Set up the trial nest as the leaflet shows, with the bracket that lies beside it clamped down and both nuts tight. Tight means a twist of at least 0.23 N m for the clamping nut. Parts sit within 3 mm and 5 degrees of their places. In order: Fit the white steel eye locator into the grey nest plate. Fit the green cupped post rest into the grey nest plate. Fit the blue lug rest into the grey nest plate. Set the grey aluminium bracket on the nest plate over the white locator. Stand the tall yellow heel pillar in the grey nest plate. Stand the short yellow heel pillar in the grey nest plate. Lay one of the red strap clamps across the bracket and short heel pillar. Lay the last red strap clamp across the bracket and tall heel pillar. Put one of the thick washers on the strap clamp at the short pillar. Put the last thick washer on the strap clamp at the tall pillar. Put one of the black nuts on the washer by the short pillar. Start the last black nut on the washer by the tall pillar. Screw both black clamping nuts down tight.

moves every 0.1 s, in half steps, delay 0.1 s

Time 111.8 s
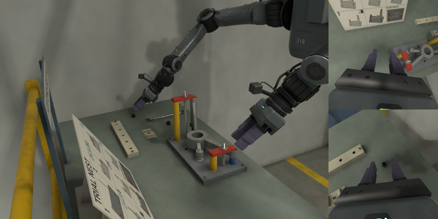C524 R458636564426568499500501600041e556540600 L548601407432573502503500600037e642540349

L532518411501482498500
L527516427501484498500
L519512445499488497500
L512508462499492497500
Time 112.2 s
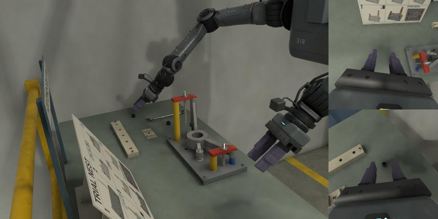C524 R458636564426568499500501600041e556540600 L554605389433574493489500599037e658540346

L506504481500496500500
hold
hold
hold
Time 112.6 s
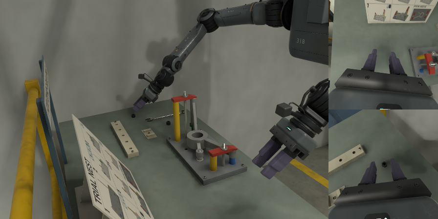C524 R458636564426568499500501600041e556540600 L555606386434574491487500599037e661539346

R492512500
R485526500502502501500
R484530499
R484528499
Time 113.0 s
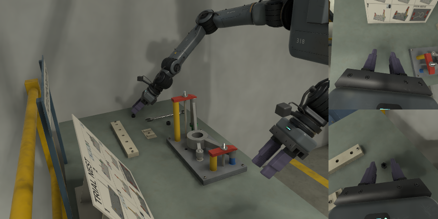C524 R455639563426567500500500600041e554541598 L555605386434574491487500599037e661539346

R487524500
R490518499
R494510500
hold
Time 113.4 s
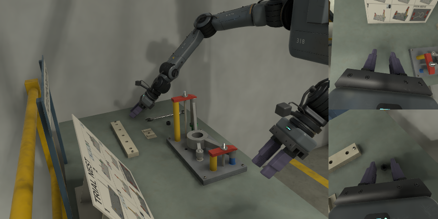C524 R453644563426567500501500600041e552545594 L555605386434574491487500599037e661539346

hold
R500500500500500500460
hold
hold
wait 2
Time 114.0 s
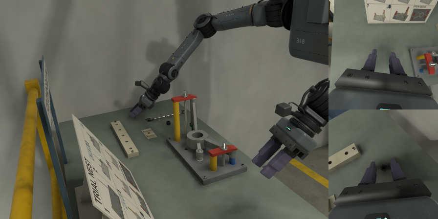C524 R452644564426567500501500600036e551545593 L555605386434574491487500599037e661539346

hold
hold
hold
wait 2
R501478498
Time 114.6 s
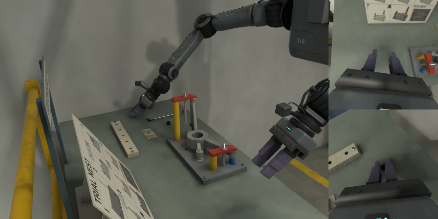C524 R452644564426567500501500600016e551545593 L555605386434574491487500599037e661539346

R502452492500498500500
R507428477500496500500
R514418456500492500500e512458523
R518414441500490500500
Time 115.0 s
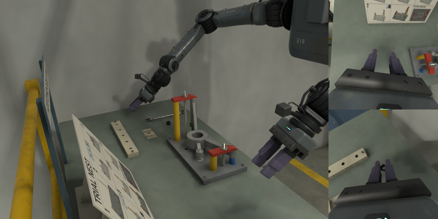C524 R454632560426567499498500600016e554540597 L555605386434574491487500599037e661539346

R521414433500490500500
R521416431501488498500
R521416431501488498500
R521416431500488500500
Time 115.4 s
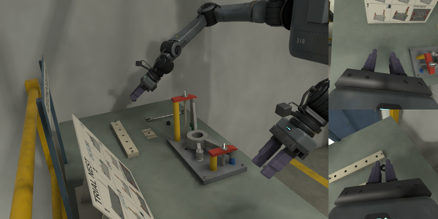C524 R459613545427567492490500599016e556533601 L555605386434574491487500599037e661539346

R524418430498488499500
R529424425498488499500
R533432420500488500500e483470482
R543448415500488500500e482474478
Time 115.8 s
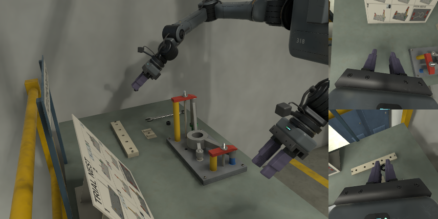C524 R465596529427567485480501598016e556528601 L555605386434574491487500599037e661539346

R553462412500488500500e479484475
R559480410501488498500e475490467
R564492409501488498500e471490459
R565498411500488500500e468486454
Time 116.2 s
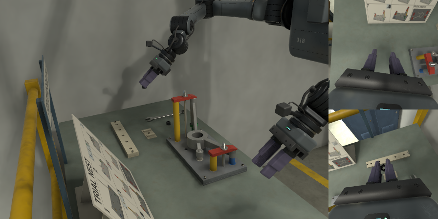C524 R477589510429568479471500596016e552524595 L555606386434574491487500599037e661539346

R565500411500488500500 L500498500
R565500411500488500500
R565500411500488500500
R568502410500488500500
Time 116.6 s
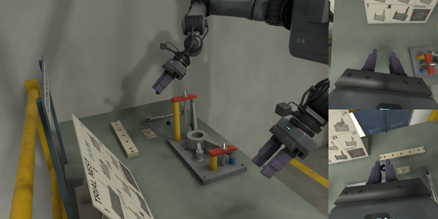C524 R492588490431567472463500593016e545521584 L555605386434574491487500599037e661539346

R567502412500490500500e469486417
R568508414500490500500
R572514418500488500500
R576524423501488498500
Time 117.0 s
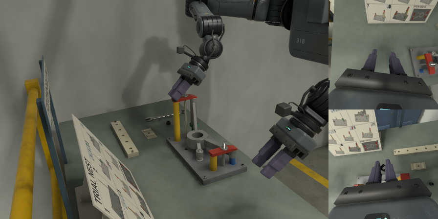C524 R507590471434567466455500589016e538519566 L555605386434574491487500599037e661539346

R579530428500488500500
R581538435500488500500e491514409
R582544439500488500500e497518409
R581548441500488500500e501528408
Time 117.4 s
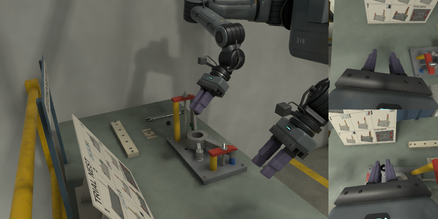C524 R525597455437567460447500585016e534522546 L555605386434574491487500599037e661539346

R578550445500488500500
R567550454500490500500
R552550466500494500500
R531544480500496500500
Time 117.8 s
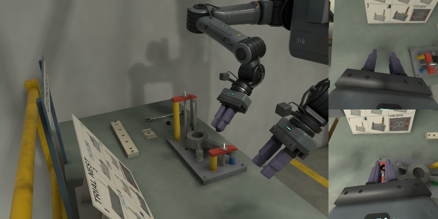C524 R541608444441567456440500580016e536530528 L555605386434574491487500599037e661539346

R511534491
R501518498
hold
hold
